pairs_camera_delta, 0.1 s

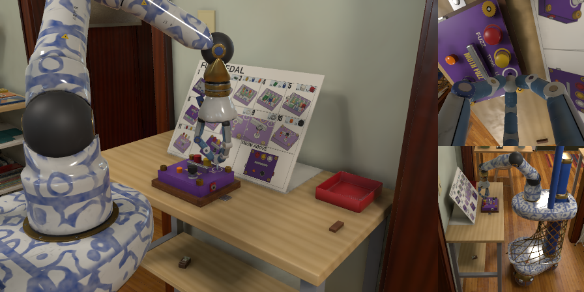R -2 21 980, 1 94 34, 100 0 -2, 15, tips 0 -17 146, 13 8 147, -12 7 147. Base. Camera 432, 0 -94 -34

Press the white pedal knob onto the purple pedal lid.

position x=+0 y=+7 z=+2 rotation rx=-0.5 ry=+0.0 rz=+0.0 grip=-15 thumb thumb_x=+0 thumb_y=+8 thumb_z=-4 index index_x=-11 index_y=-6 index_z=-6 middle middle_x=+11 middle_y=-6 middle_z=-6 | base forward=+0 left=+0 turn_left=+0.0
